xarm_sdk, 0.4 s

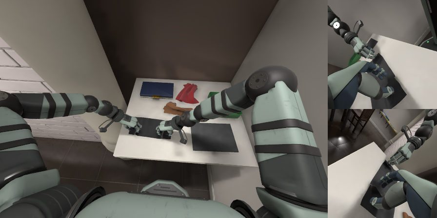R 411 24 40, 0 2 -100, 16 99 2, 37, tips 12 14 105, 20 63 105, 5 64 105, -9 34 56. L 420 198 45, 1 -2 -100, 1 100 -2, 30, tips 13 -18 105, 20 -60 106, 5 -61 105, -8 -34 56. Base. Head 5 54. Camera 128 7 671, 58 5 -81, 8 -100 0
right.set_servo_cartesian([411.2, 24.0, 39.9, 179.0, -0.4, 171.0])
right.set_gripper_position(387)
right.move_thumb(12.4, 14.3, 104.7)
right.move_index(20.2, 63.2, 105.5)
right.move_middle(5.0, 64.0, 105.2)
right.move_ring(-8.5, 33.7, 55.6)
left.set_servo_cartesian([420.1, 198.1, 44.7, -178.9, 0.4, 179.4])
left.set_gripper_position(313)
left.move_thumb(12.8, -18.2, 104.8)
left.move_index(19.9, -60.3, 105.5)
left.move_middle(4.9, -60.8, 105.3)
left.move_ring(-8.2, -33.5, 55.6)
base.move(0.0, 0.0, 0.0)
head.move(4.6, 54.4)

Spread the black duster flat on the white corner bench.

right.set_servo_cartesian([427.2, 20.7, 48.8, 179.2, -0.2, 172.6])
right.set_gripper_position(384)
right.move_thumb(12.3, 14.6, 104.6)
right.move_middle(5.0, 63.9, 105.1)
right.move_ring(-8.5, 33.6, 55.9)
left.set_servo_cartesian([400.7, 228.4, 82.7, -179.2, 0.4, 187.8])
left.set_gripper_position(417)
left.move_thumb(12.9, -12.9, 104.8)
left.move_index(19.9, -65.6, 105.7)
left.move_middle(4.9, -65.3, 105.3)
left.move_ring(-8.2, -33.6, 55.0)
base.move(0.0, 0.2, 0.0)
